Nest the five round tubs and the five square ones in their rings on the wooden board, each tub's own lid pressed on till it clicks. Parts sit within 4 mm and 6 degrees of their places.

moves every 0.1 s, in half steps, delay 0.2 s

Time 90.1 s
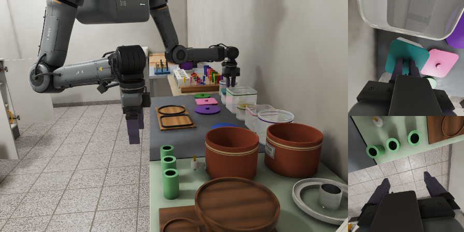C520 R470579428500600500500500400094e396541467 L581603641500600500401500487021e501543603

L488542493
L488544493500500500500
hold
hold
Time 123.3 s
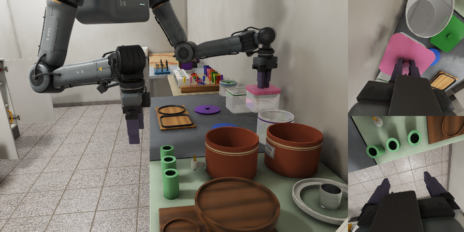C520 R470579428500600500500500400094e396541467 L596570538500600500408500461021e515536572

L499480549
L496496571500498500500
L496502588
L496502599500498500500
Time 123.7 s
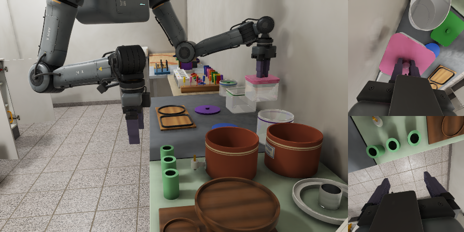C520 R470579428500600500500500400094e396541467 L596564548500600500408500460021e514538575

L496502601
L494502600502498501500
L494502600502496501500
L495502603
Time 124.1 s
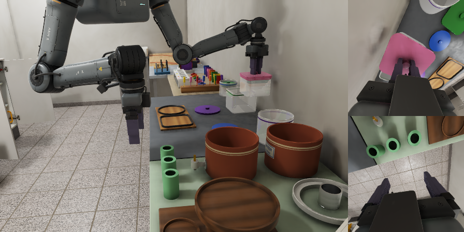C520 R470579428500600500500500400094e396541467 L594565571500600500409500459021e510540582

L496500601
L496500588500498500500
L497502576
L499502553
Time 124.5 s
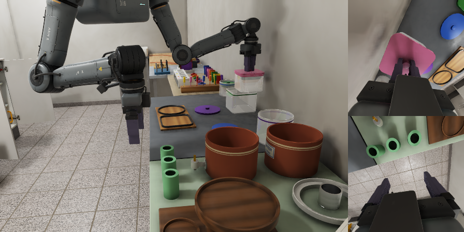C520 R470579428500600500500500400094e396541467 L593565594500600499410499457021e509541587

L501502532
L499500513
hold
L500500500
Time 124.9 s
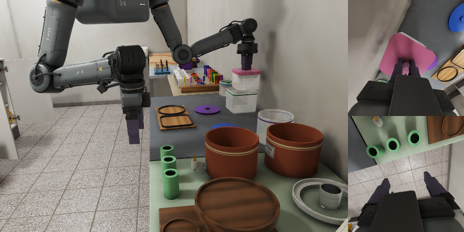C520 R470579428500600500500500400094e396541467 L593566601500600500410500457021e509541589

hold
hold
L495500509
L489502517
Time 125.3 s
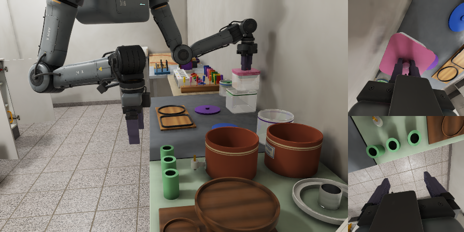C520 R470579428500600500500500400094e396541467 L593566601500600500410500457021e508541589

L485510522
L485518522
L491530514
L499544504
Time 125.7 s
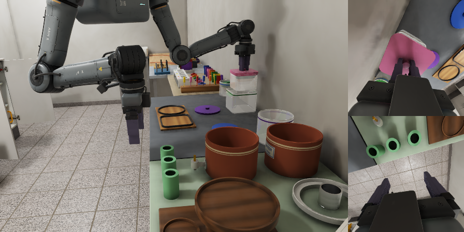C520 R470579428500600500500500400094e396541467 L590569605500600500410500457021e506542590

L502562501
L500574500
L500576500
L500570500
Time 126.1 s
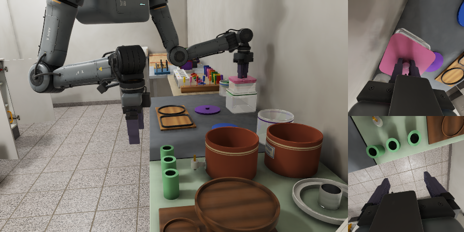C520 R470579428500600500500500400094e396541467 L590584606500600500410500457021e502544591

L500550500
L500534500
L502524501
L500516500
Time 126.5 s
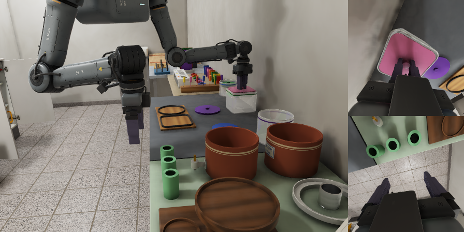C520 R470579428500600500500500400094e396541467 L590595606500600500410500457021e500544592

L500506500
L500502500500498500510
L500500500500498500507
hold
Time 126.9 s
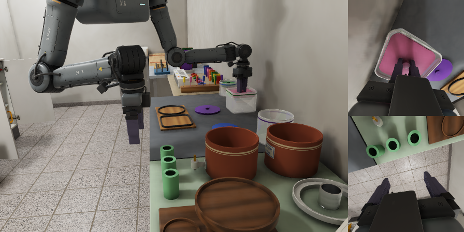C520 R470579428500600500500500400094e396541467 L590597606500600500410500457021e500544592

hold
hold
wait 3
L500488500
L500472500
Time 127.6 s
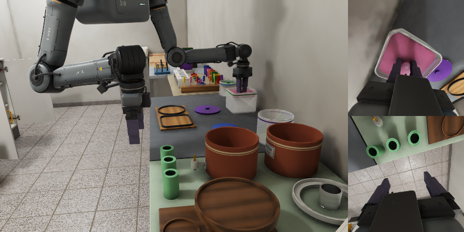C520 R470579428500600500500500400094e396541467 L590597606500600500410500457028e500544592

L501454492500502500500
L499446480500504500510
L497462456500510500500
L492486431500514500500
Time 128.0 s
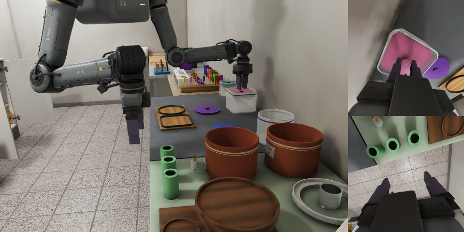C520 R470579428500600500500500400094e396541467 L590589604500600500410500457028e501544591

L486506409500516500500
L481520399500518500500
L475528398500520500500
L468530400500520500500
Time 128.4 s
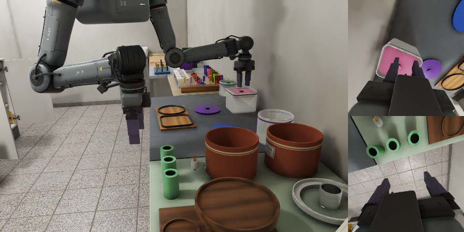C520 R470579428500600500500500400094e396541467 L587588585500600500405500469038e497545587

L461532401500520500500
L457532404498520499500
L451534409497520501500
L446534413500520500500
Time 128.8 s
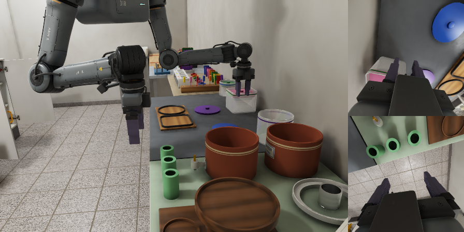C520 R470579428500600500500500400094e396541467 L578595563500600500401500485038e491546584

L438534416500520500500
L436532422500520500500
L437532431499518502500
L445530443497514501500
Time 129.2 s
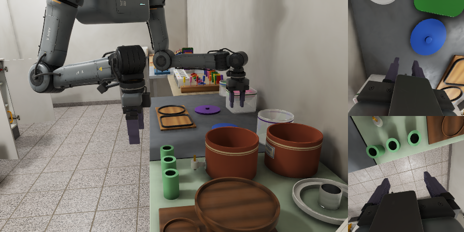C520 R470579428500600500500500400094e396541467 L567602546500600501400500498038e485547585

L459522461498510499500
L474514477500508500500
L489506489
hold
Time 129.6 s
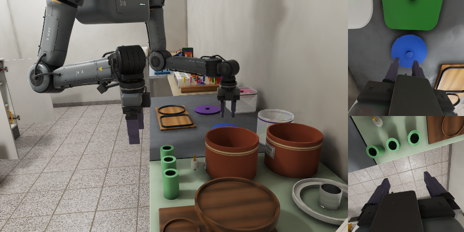C520 R470579428500600500500500400094e396541467 L556608535500600500400500509038e482547586

hold
L499500502
hold
L500500500
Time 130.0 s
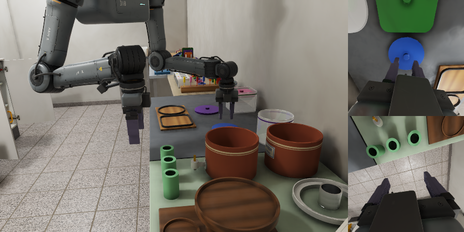C520 R470579428500600500500500400094e396541467 L555608534500600500400500509038e482547586

L500506500
L500516500
L500530500
L500544500
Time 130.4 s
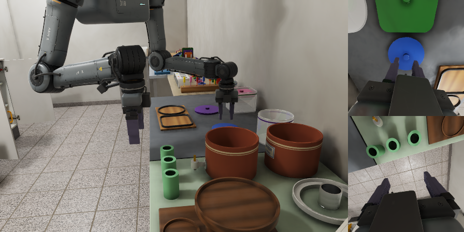C520 R470579428500600500500500400094e396541467 L555610534500600500400500509038e482547586

L500544500
L500532500
L500518500
hold
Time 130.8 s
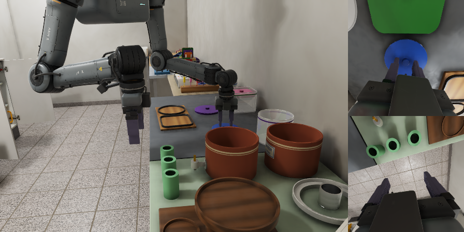C520 R470579428500600500500500400094e396541467 L555618534500600500400500509038e484547587

hold
L500500500500500500478
hold
hold
hold
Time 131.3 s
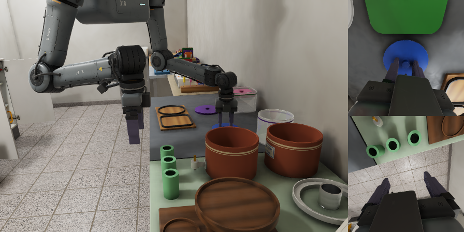C520 R470579428500600500500500400094e396541467 L555619534500600500400500509034e484547587

hold
hold
L500500500500500500494
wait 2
L501488503
L502474505
L505458521500496500500
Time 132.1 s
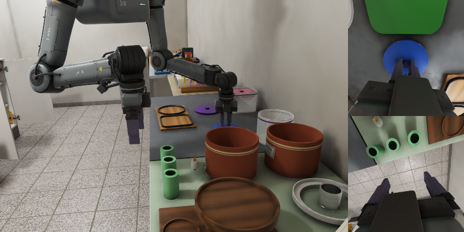C520 R470579428500600500500500400094e396541467 L555619534500600500400500509020e484547587

L510448542500490500500
L514442563500486500500
L518440577500484500500
L519440584502482501500e478500502
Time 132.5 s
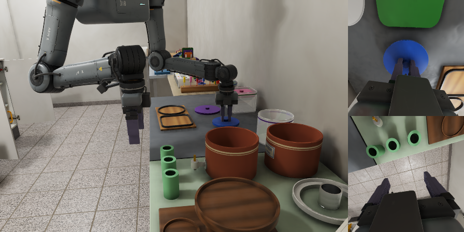C520 R470579428500600500500500400094e396541467 L557607543500600500400500503020e479547588

L519440584502482501500e486500503
L520442583500482500500
L521444581500482500500
L519456580502482501500
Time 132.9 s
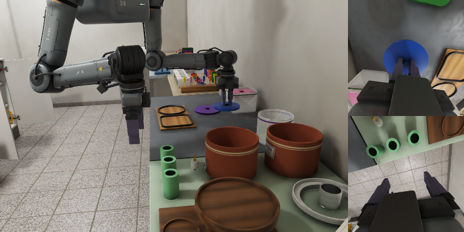C520 R470579428500600500500500400094e396541467 L561595560500600500400500491020e475547587

L520470583502482501500
L521486591502480501500
L522496598500480500500
L525500604500478500500
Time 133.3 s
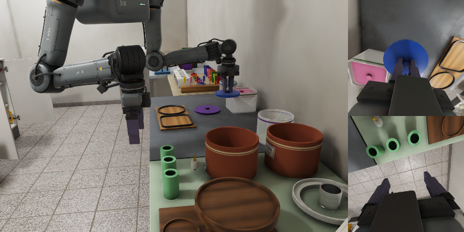C520 R470579428500600500500500400094e396541467 L565587578500600500403500477020e477547586

L525500604503478499500
L525498604503478499500
L523500603500478500500
L525500602500478500500
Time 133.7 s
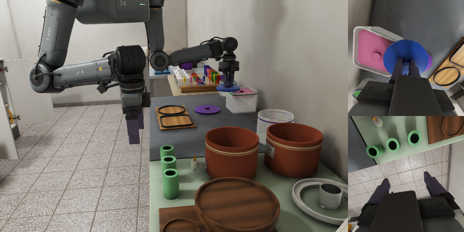C520 R470579428500600500500500400094e396541467 L571587604500600500409500459020e483547588

L525498602502478501500
L525498604503478499500
L523498603501478498500
L523500603500478500500
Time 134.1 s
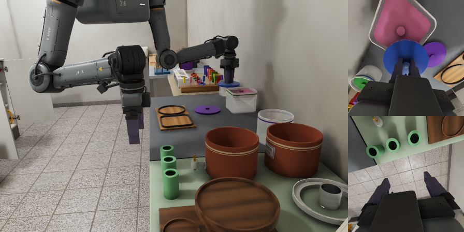C520 R470579428500600500500500400094e396541467 L576586627500600500417500444020e493546594

L523500603502478501500
L525498604503478499500
L524498601501478498500
L521498591500480500500
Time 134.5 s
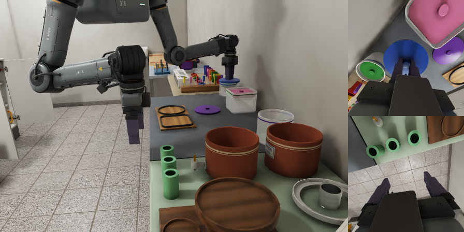C520 R470579428500600500500500400094e396541467 L581587647500600500427500432020e504542605

L520502583502484501500
L517510573502486501500
L513516561501486498500
L509516544501490498500
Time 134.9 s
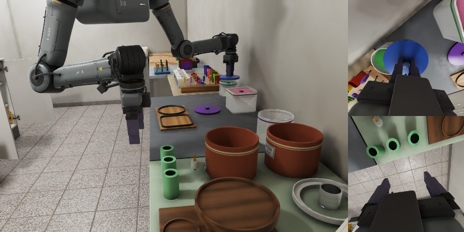C520 R470579428500600500500500400094e396541467 L586587669499600500438499421020e513535616

L506512528500494500500
L503504514
L500500504
hold
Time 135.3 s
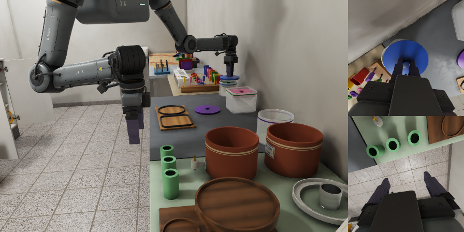C520 R470579428500600500500500400094e396541467 L588590676500600500443500418020e516531620

hold
L499504508
L499508519
L498512527
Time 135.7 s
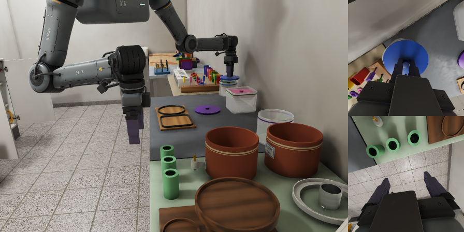C520 R470579428500600500500500400094e396541467 L587590676500600500442500418020e516531621

L497518529
L497520518
L500520506
L500522500
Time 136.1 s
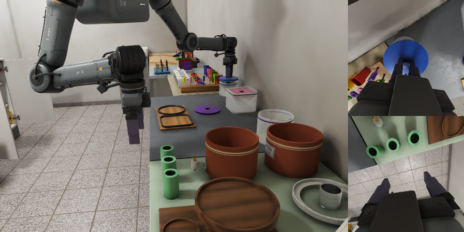C520 R470579428500600500500500400094e396541467 L587594682500600499442499418020e518528624

L499524497
L497526497
L492532493
L487542489
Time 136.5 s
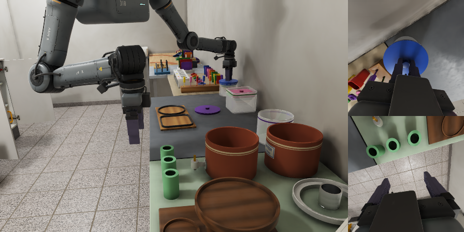C520 R470579428500600500500500400094e396541467 L587597682500600500442500418020e518528625

L484546485
L482550485500500500500
L480554484
hold
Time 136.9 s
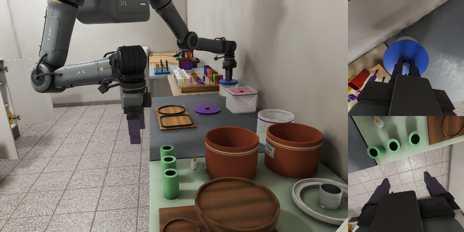C520 R471579429500600501500501400094e396541467 L587598682501600500443501418021e517529624

hold
L486544486
L489532489
L494516493
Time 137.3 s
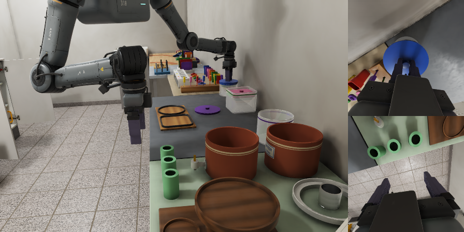C520 R471579429500600501499501400094e396541467 L587598682501600500443501418021e517529624

L499498497
L499480497
L502462494
L505456482500502500500
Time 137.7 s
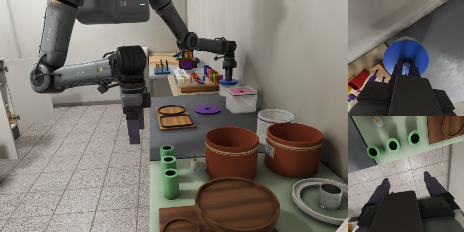C520 R470579428500600500500500400094e395542467 L586597682500600500442500418021e518529624

L505458465500506500500
L505456442500510500500
L506448427500512500500
L508442417500514500500
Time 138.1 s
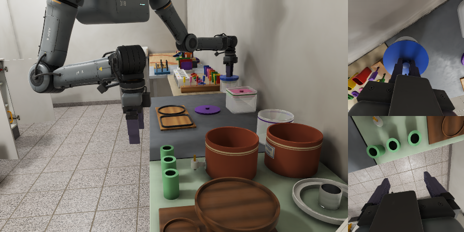C520 R470579428500600500500500400094e396541467 L588587674500600500439500421021e515533619

L509440414500514500500
L508440413499514502500
L509442414499514502500e494510472
L511450416498514499500
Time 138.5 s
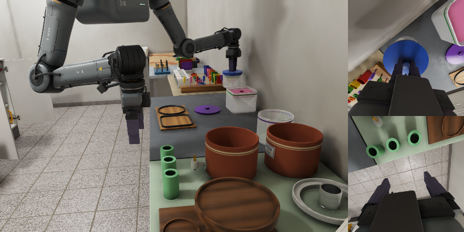C520 R470579428500600500500500400094e396541467 L589576657500600501432501427021e513537610

L508462417498514499500
L509478409500516500500
L511494399500518500500
L511500393500518500500
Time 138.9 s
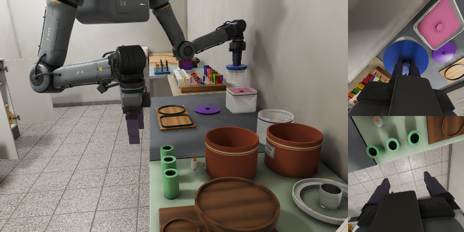C520 R470579428500600500500500400094e396541467 L591566639500600500424500435021e511539603

L510500395500516500500
L510500395500516500500
L510498395497518501500
L510498395497518501500
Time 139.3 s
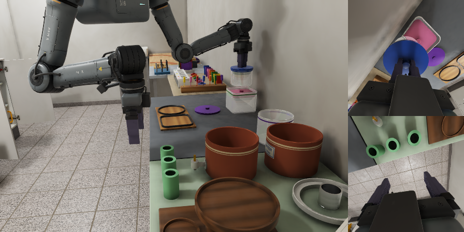C520 R470579428500600500500500400094e396541467 L593566612500600501415501447021e509541595

L510500395500518500500
L510500395500518500500
L508498394500518500500
L510498395500516500500
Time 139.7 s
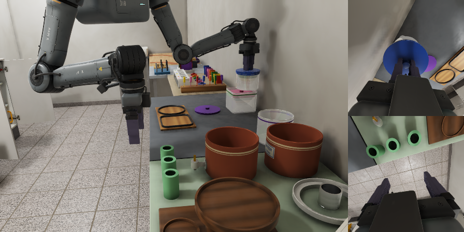C520 R470579428500600500500500400094e396541467 L595566588500600500409500459021e510541588

L510500395498516499500
L510498395498518499500
L510498395500518500500
L510498395500518500500
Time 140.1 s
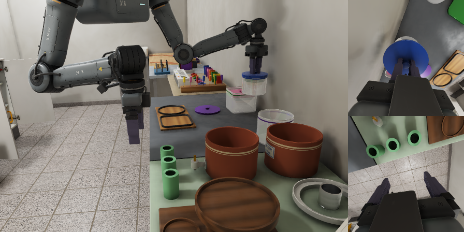C520 R470579428500600500500500400094e396541467 L597566568500600500405500470021e513539581

L510498395498518499500
L510500395498516499500
L510500397500516500500
L510498395500518500500
